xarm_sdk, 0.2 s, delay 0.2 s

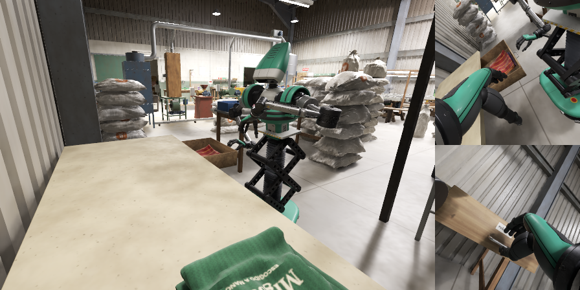R 209 -259 736, 89 0 -46, 46 0 89, 34, tips 15 22 125, 21 71 126, 4 71 125, -13 72 122, -28 74 109. L 334 137 962, -5 -3 -100, 1 100 -3, 96, tips 15 12 123, 21 -106 124, 4 -106 125, -13 -107 122, -28 -104 102. Base. Camera 1115 1126 1268, -47 -83 -29, -87 49 1
right.set_servo_cartesian([208.5, -258.7, 736.2, 117.7, 0.3, 90.0])
right.set_gripper_position(301)
right.move_thumb(14.7, 22.3, 124.5)
right.move_index(20.8, 71.2, 125.6)
right.move_middle(4.0, 71.4, 125.0)
right.move_ring(-12.5, 72.2, 121.7)
right.move_little(-27.7, 74.2, 109.3)
left.set_servo_cartesian([334.0, 137.5, 962.4, -178.5, -2.9, 179.6])
left.set_gripper_position(850)
left.move_thumb(15.3, 12.1, 123.0)
left.move_index(21.3, -105.8, 124.2)
left.move_middle(3.8, -106.3, 125.5)
left.move_ring(-12.7, -107.2, 121.6)
left.move_little(-27.9, -104.5, 102.0)
base.move(0.0, 0.0, 0.0)

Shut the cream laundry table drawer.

right.set_servo_cartesian([212.5, -259.6, 731.8, 117.7, 0.3, 90.0])
right.set_gripper_position(303)
right.move_thumb(14.7, 22.0, 124.5)
right.move_index(20.8, 71.3, 125.6)
right.move_middle(4.0, 71.8, 125.8)
right.move_little(-27.7, 74.0, 109.3)
left.set_servo_cartesian([334.0, 137.2, 962.4, -178.5, -2.9, 179.6])
left.move_thumb(15.3, 12.7, 123.6)
left.move_index(21.2, -105.7, 124.8)
left.move_middle(3.8, -106.5, 125.4)
left.move_ring(-12.6, -107.1, 121.6)
left.move_little(-27.8, -104.7, 102.5)
